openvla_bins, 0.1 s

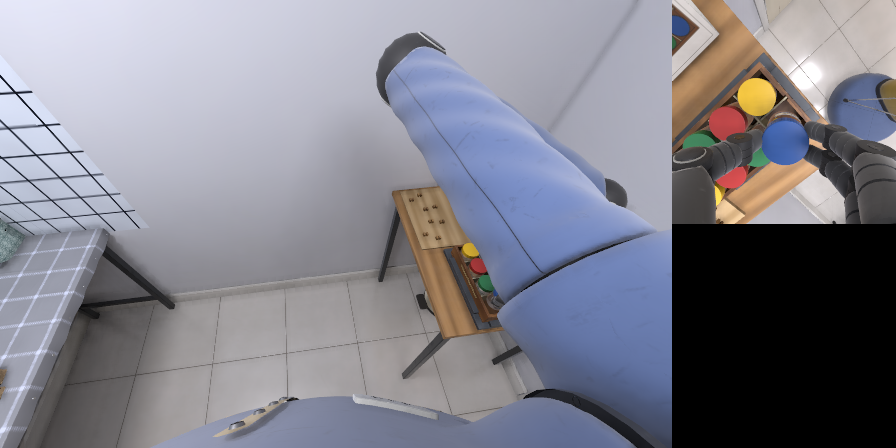R 483 196 802, -1 62 78, -61 61 -50, 44, tips 0 -34 176, 15 32 178, -15 33 178. Base. Camera 890, 0 -61 -79

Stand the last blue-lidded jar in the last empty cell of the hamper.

128 129 129 128 129 128 49 128 128 128 128 128 128 128 128 128 128 128 128
